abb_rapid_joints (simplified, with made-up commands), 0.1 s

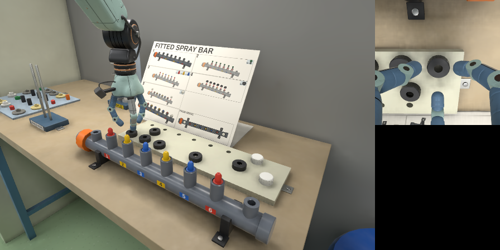R joints -22 43 81 -3 50 -36, 530 217 60, -1 -1 -100, 50 87 -1, 46, tips 0 -31 146, 27 16 147, -27 16 146. Torso joints 287. Base. Camera 118 -289 353, 73 52 -43, 58 -81 1
MoveAbsJ [-21.7,42.9,81.1,-3.4,50.2,-36.3], v10, fine, tool0;
g_MoveTo 45.9;
Set_thumb [0.0,-31.0,146.5];
Set_index [26.6,15.7,146.7];
Set_middle [-26.7,15.6,146.4];
Set_torso [287.1];
Set_base [0.0,0.0,0.0];

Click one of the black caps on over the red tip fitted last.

MoveAbsJ [-21.8,43.0,81.2,-3.4,49.7,-36.2], v30, fine, tool0;
g_MoveTo 45.7;
Set_thumb [0.0,-31.2,146.5];
Set_index [26.7,15.9,146.6];
Set_middle [-26.8,15.8,146.3];
